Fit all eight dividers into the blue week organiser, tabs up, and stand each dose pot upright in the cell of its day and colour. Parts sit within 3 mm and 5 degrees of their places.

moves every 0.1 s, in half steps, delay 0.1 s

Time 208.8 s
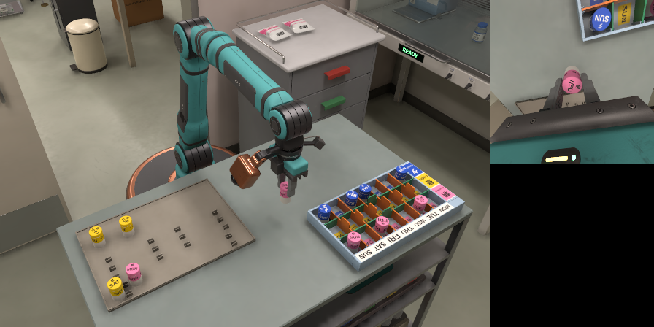C541 R528718474499600500552500415033

R634500492
R632498494
R634498495
R635498494
R635498494
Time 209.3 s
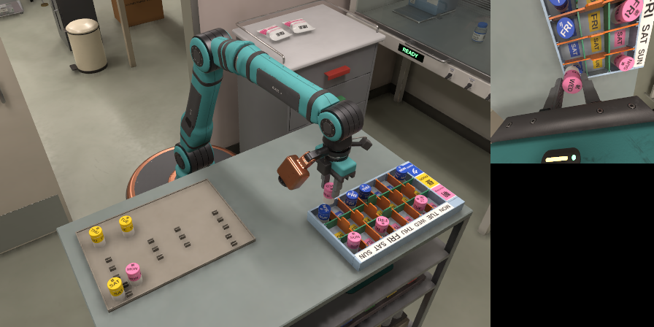C541 R560718472499600500552500415033

R634498492
R632498494
R632498494
R632500494
R629502493
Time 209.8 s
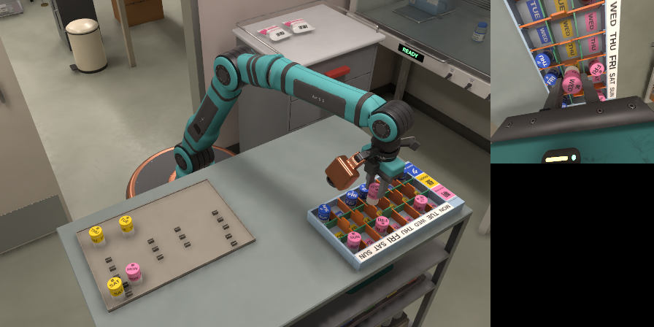C541 R590718470499600500552500415033

R610508495
R582512497
R545508500
R518502500
hold
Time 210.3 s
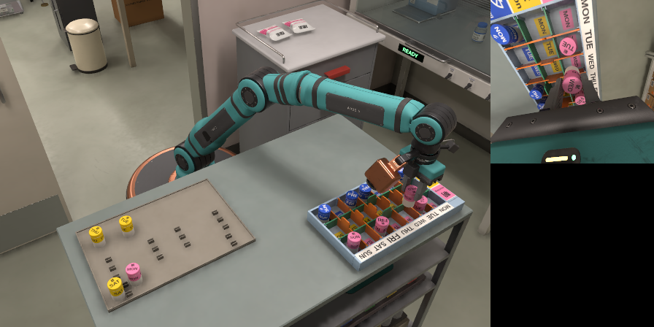C541 R610720470500600500552500415033

hold
hold
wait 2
R493496498
hold
hold
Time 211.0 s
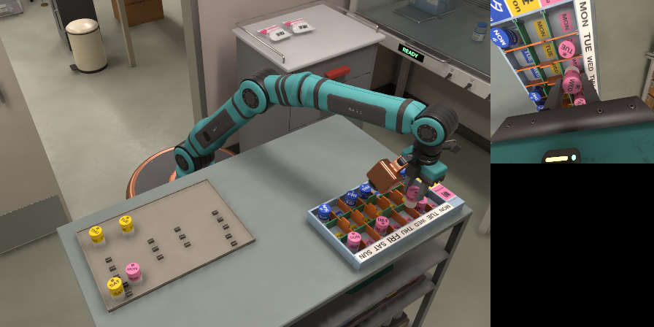C541 R610720469500600500552500415033

hold
hold
R498528501
R498556501
R497576500
R497568500
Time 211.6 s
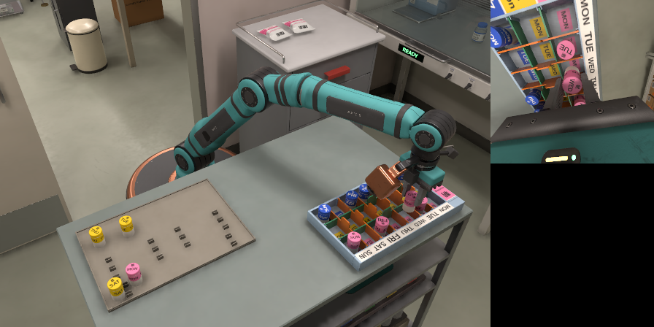C541 R610726469500600500552500415033

R497550500
R498532501
hold
hold
R497498500
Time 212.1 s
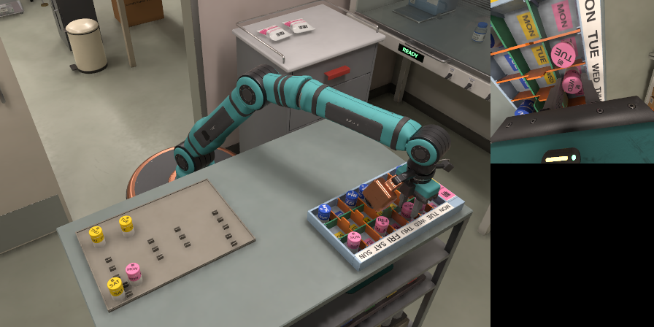C541 R610736469500600500552500415033

hold
hold
R497498500500500500513
hold
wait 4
R496468501
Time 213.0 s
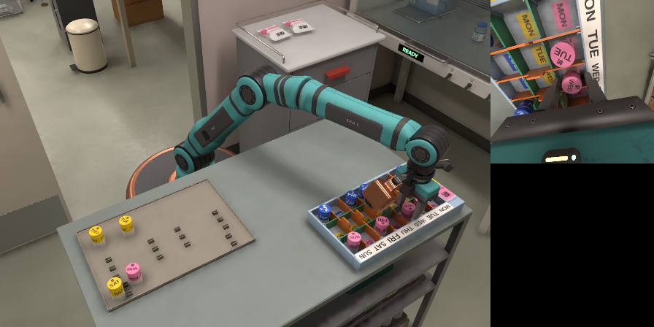C541 R610736469500600500552500415046

R486442499
R451436489
R412454481
R383476472
R372486471
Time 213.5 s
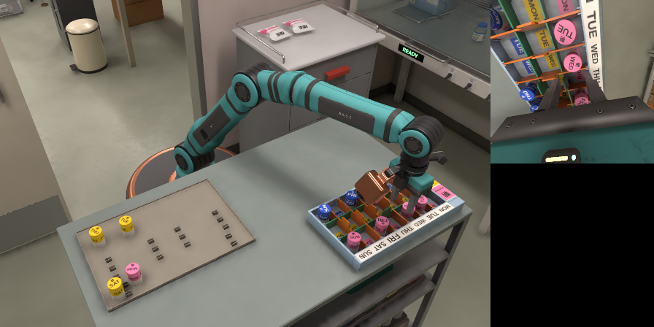C541 R598726466500600500552500415046

R372494468
R370498470
R372498468
R370496470
R370496470
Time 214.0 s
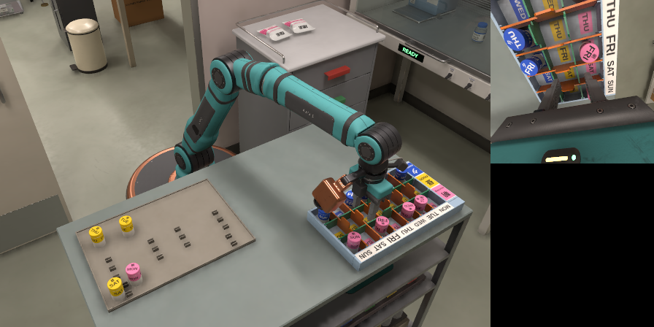C541 R570726459500600501552500415046

R370496470
R373496470
R373498470
R373498470
R373498470
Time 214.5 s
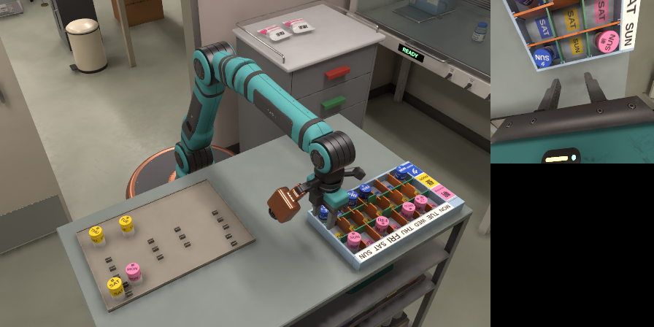C541 R542726452500600501552500415046

R373496470
R372496471
R372498471
R372496471
R373498470
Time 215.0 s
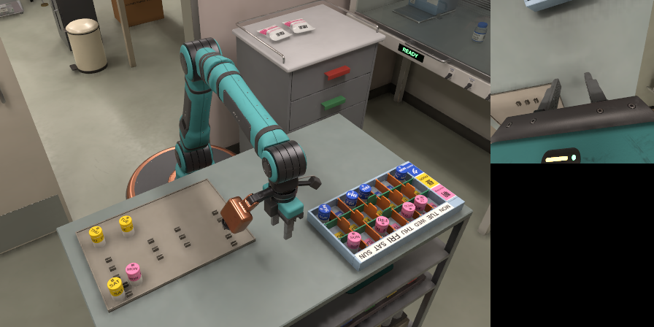C541 R514726444501600501552500415046

R373496470
R373498470
R374496471
R374498471
R374498471
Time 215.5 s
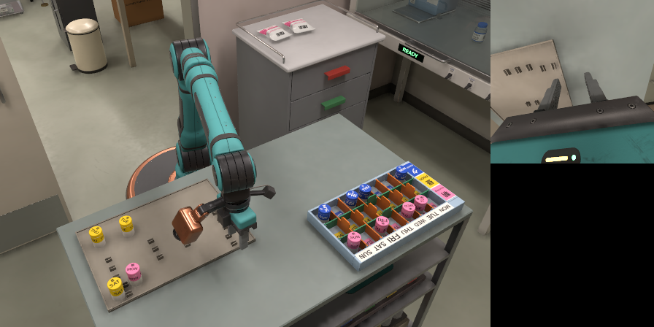C541 R489726438501600500552500415046

R374498471
R374496471
R374496471
R373496470
R373498470
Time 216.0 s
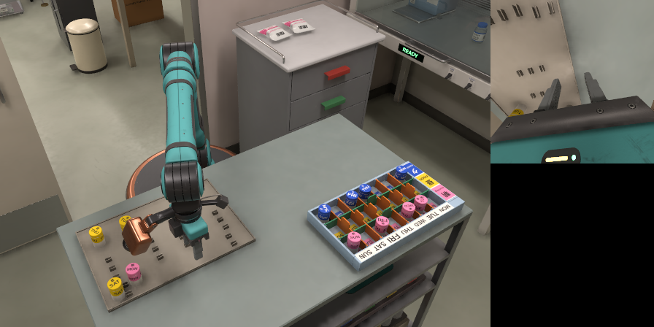C541 R458726430500600500552500415046

R374498471
R374496471
R379498473
R398506477
R426514485
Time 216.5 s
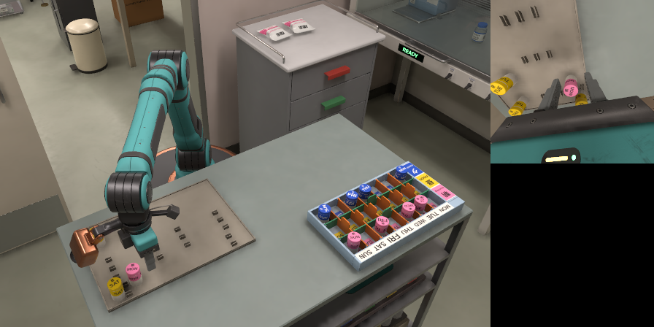C541 R431727423500600500552500415046

R459514493
hold
hold
hold
hold
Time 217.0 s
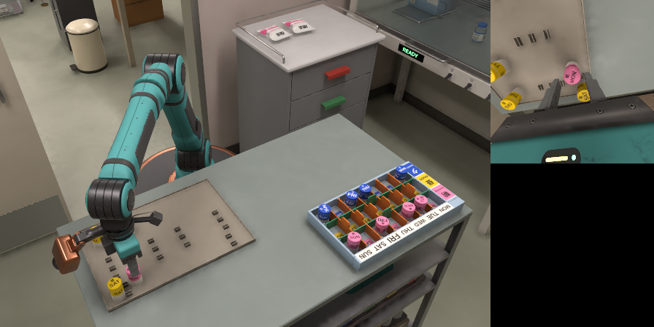C541 R426729422500600500552500415046

hold
R503496503
R504496505
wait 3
R501518504
R501536504
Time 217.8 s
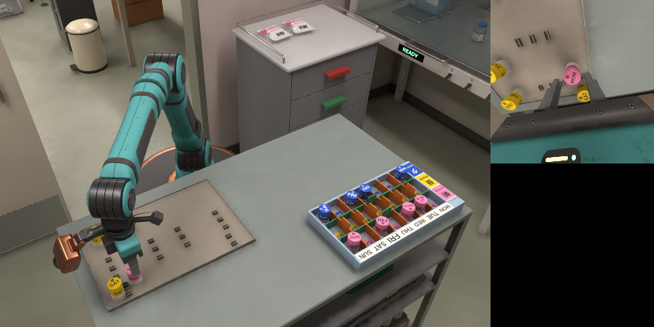C541 R426729422500600500552500415046

R501542504
R500528503
R500512503
hold
hold
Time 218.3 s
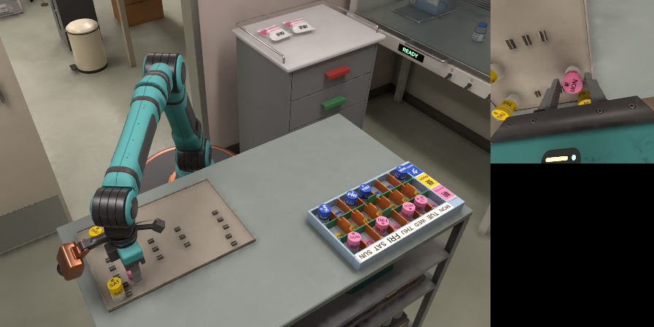C541 R426736422500600500552500415046

R501496502499500498482
hold
R500496503
hold
hold
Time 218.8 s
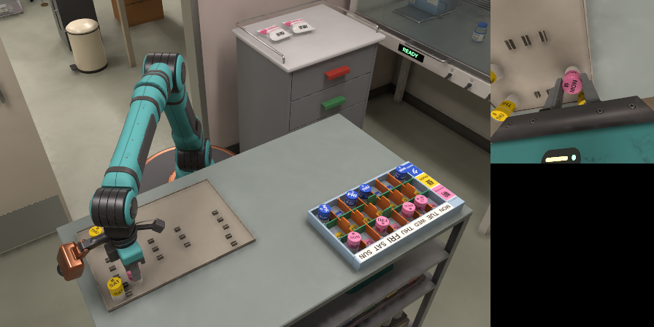C541 R426736422501600500552500415033

R500496503498500501494
hold
hold
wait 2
R505468503
R512438505
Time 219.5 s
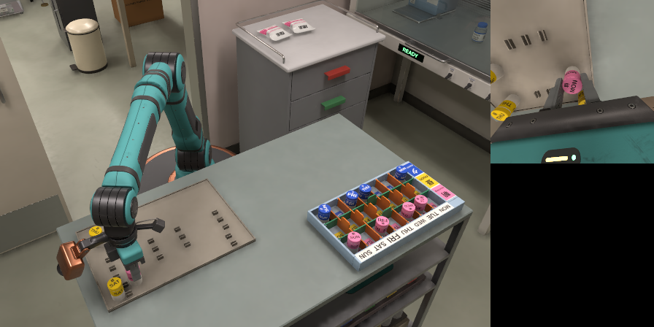C541 R426736422500600499552499415033

R539412514500500500500
R568412523
R598432531
R614454536
R623476538
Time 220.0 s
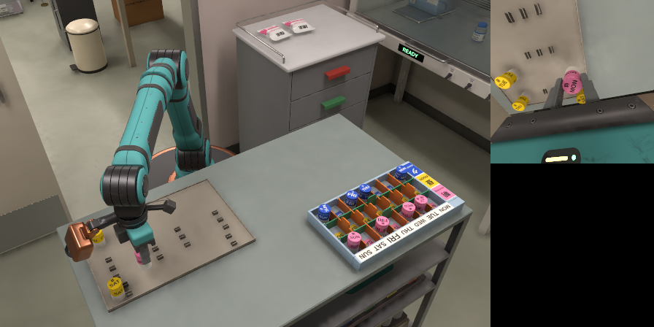C541 R436721425500600500552500415033

R626486539
R626494539
R628496540
R628496540
R629498539
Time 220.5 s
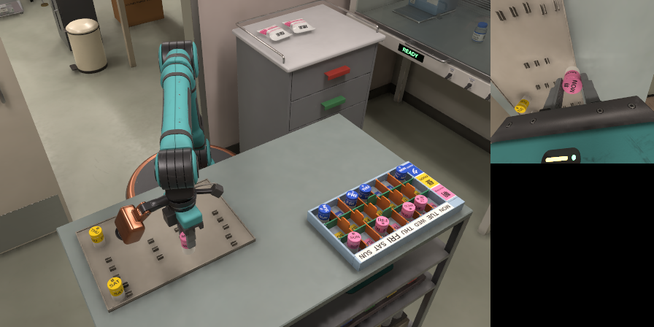C541 R464718433500600500552500415033

R626496539
R626496539
R626496539
R628498540
R628498540
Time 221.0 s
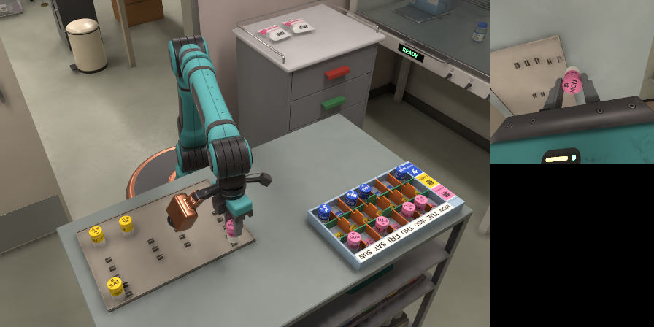C541 R492718441500600499552500415033

R628498540
R628496537
R628498537
R628496540
R628496540
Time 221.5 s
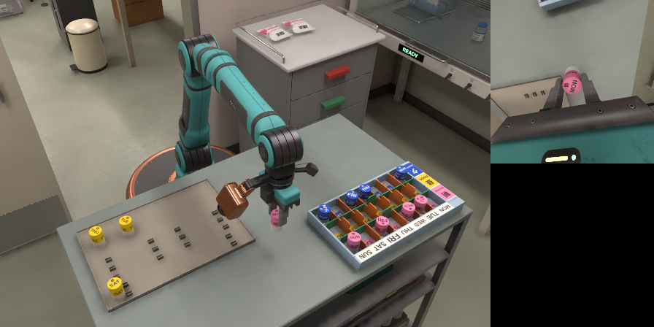C541 R520718449500600500552500415033

R628496540
R628498537
R626498539
R628498540
R628498540
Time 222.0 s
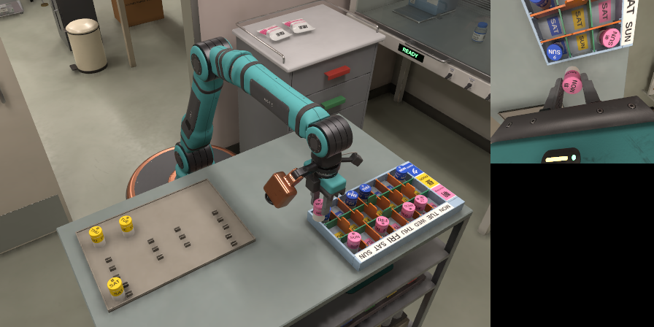C541 R551718458500600499552500414033

R626498539
R626498539
R626498539
R626498539
R626498539
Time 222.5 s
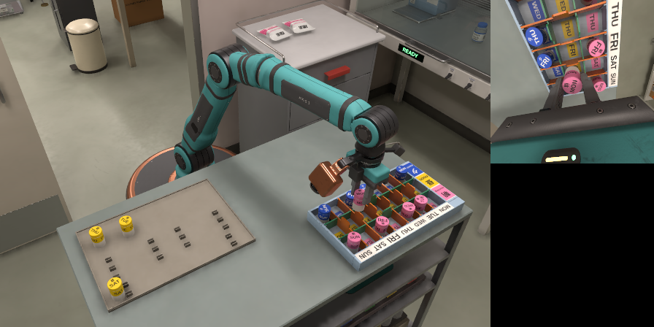C541 R579718467500600499552500414033

R625498537
R626498539
R625498537
R625498537
R625498537
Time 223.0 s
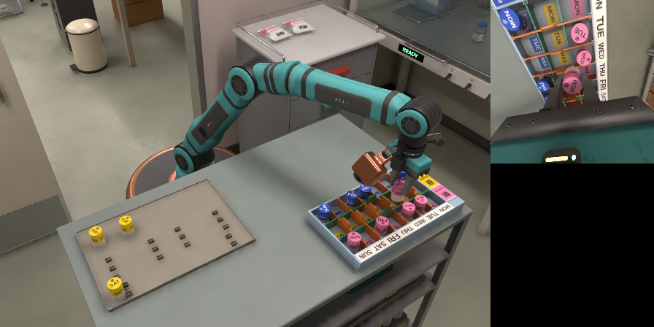C541 R607718475500600499552500414033

R621500538
R601506531
R576512524
R542508514
hold
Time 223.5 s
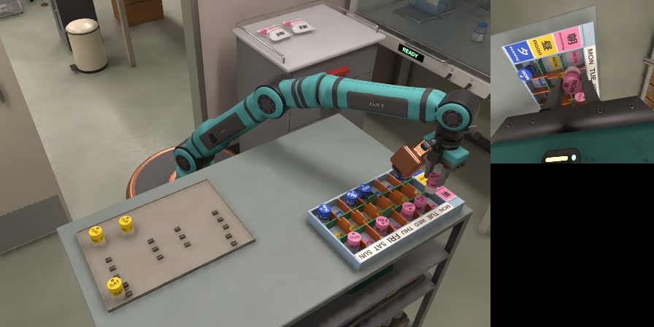C541 R631720482500600499552500415033

hold
R496496501
hold
hold
R497498500
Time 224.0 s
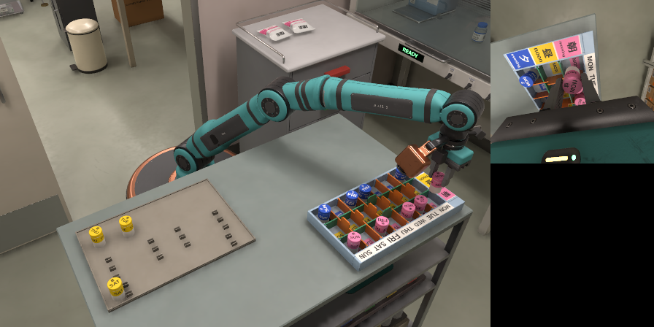C541 R632720483500600500552500415033

R496498498
R495498497
hold
hold
hold
R496526501
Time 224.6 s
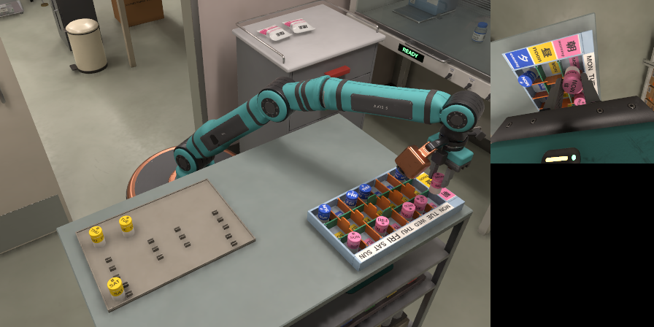C541 R632720482500600500552500415033

R497556503
R497576503
R498570501
R497550500
R497530500
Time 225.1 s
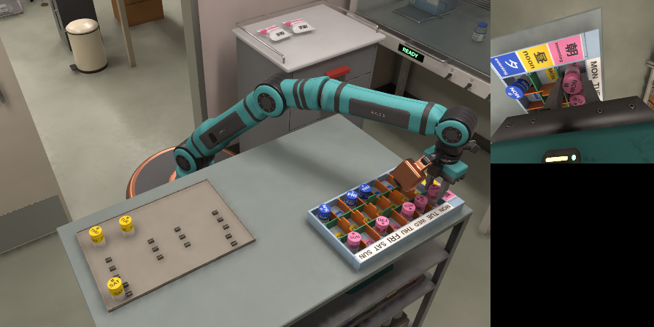C541 R632733482500600500552500415033

R497512500
hold
hold
hold
R498498501500500500513
hold
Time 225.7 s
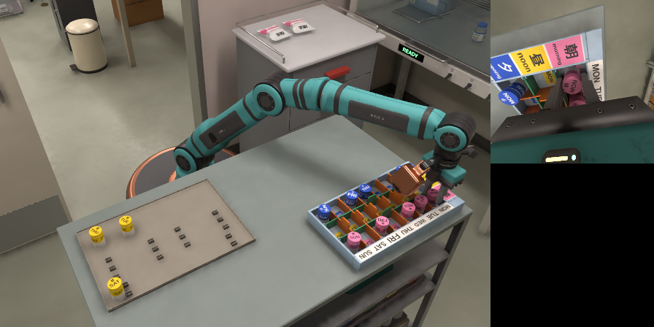C541 R632736482500600500552500415040

hold
R496496501
hold
hold
hold
R497466500
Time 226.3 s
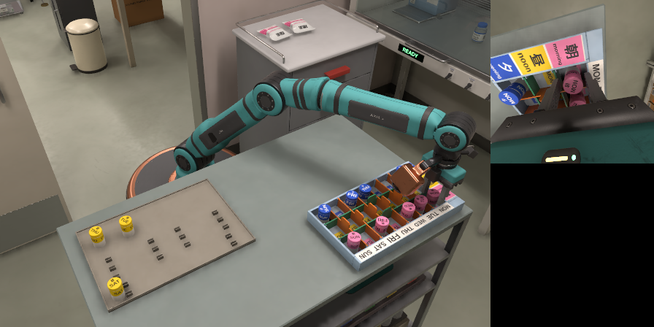C541 R632736482500600500552500415046

R490438501
R455426497
R415442494
R380464490
R368482488
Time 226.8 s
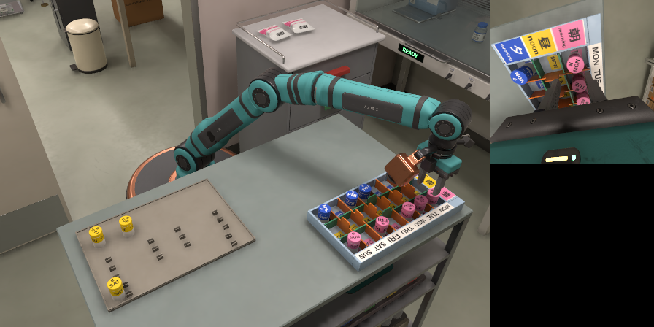C541 R620725481500600500552500415046

R363494489
R363498489
R363498489
R363498489
R362498488
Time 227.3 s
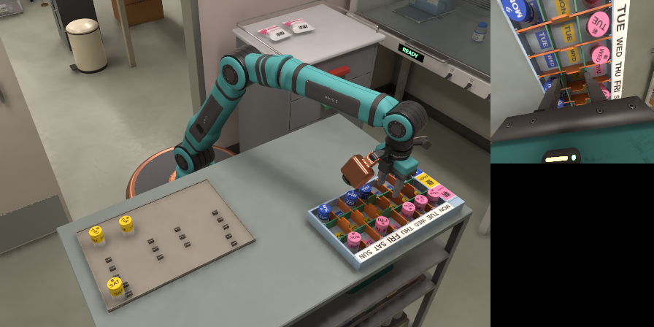C541 R591724478501600500552500415046

R363498489
R363496489
R363496489
R363496489
R365498491
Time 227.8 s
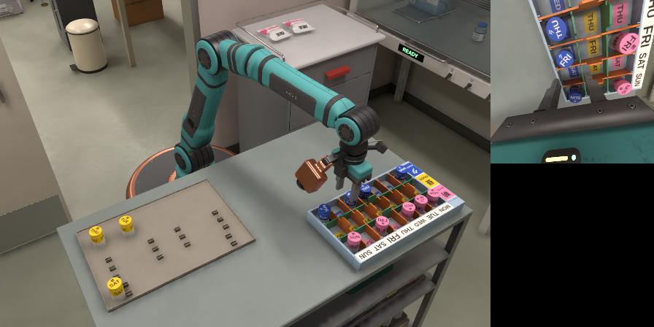C541 R561724475501600500552500415046

R365498491
R365498491
R363498489
R365498491
R365498491
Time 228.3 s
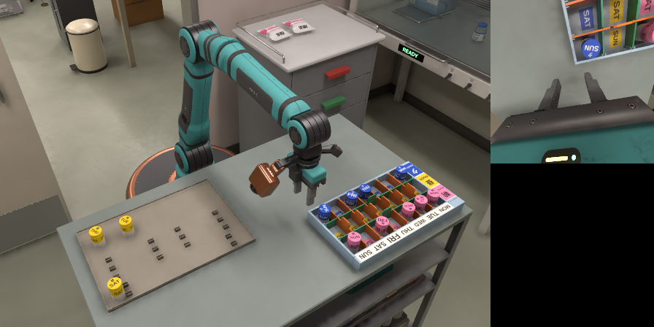C541 R534725473501600500552500415046

R365498491
R363498489
R363498489
R365498491
R366496492
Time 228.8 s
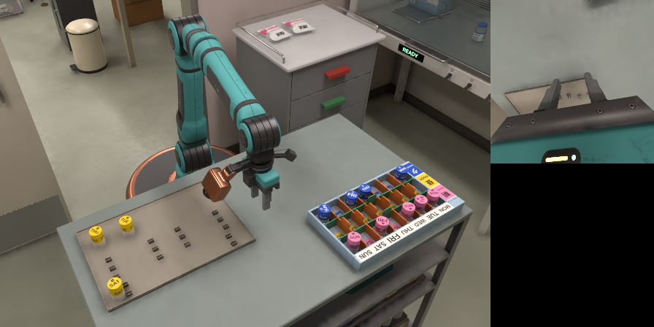C541 R504725470501600500552499415046

R367498491
R366496489
R365498491
R365498491
R365498491
